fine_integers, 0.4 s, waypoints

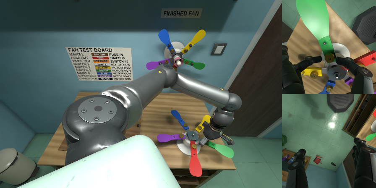R 522 -271 453, 0 0 -100, 0 100 0, 126, tips 0 -75 145, 23 74 147, 0 74 147, -23 74 147. L 572 219 116, 7 1 -100, -98 -17 -8, 33, tips 0 26 129, 23 -103 129, 0 -25 130, -23 -103 129. Base. Head 64 42. Camera 93 75 785, 32 66 -67, 90 -44 0
52187,-27089,45313,-7,-31395,3,12610,0,-7530,14509,2303,7363,14674,0,7363,14674,-2303,7363,14674,57156,21862,11615,-23591,19823,-737,3298,0,2603,12903,2303,-10255,12880,0,-2464,13038,-2303,-10279,12906,0,0,0,11138,7387

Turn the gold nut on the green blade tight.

52176,-27094,45314,-6,-31405,4,12610,0,-7528,14510,2303,7360,14675,0,7360,14675,-2303,7360,14675,57153,21851,11618,-23537,19895,-730,1078,0,1445,12464,2303,-9852,13233,0,-733,12341,-2303,-9829,13256,-2,1,2,11134,7388
